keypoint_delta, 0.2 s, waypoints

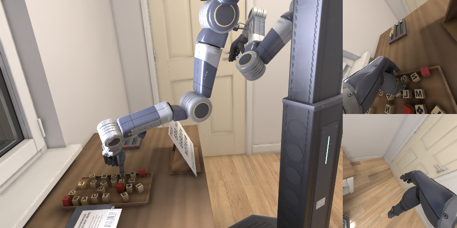R 327 216 1304, 0 100 0, -46 0 89, 96, tips 15 -12 123, 21 106 124, 4 106 125, -13 107 122, -28 104 102. L -242 506 811, 0 100 0, 32 0 -95, 12, tips 15 -28 124, 15 -66 125, 7 -43 74, -10 -40 66, -21 -39 60. Base. Camera 550, -4 34 94, 99 10 0

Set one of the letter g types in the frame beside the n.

R500500500501500500501500500 L500506500501500496498500505t499499500i500500500m500500499r500500500l500500500 B500500500
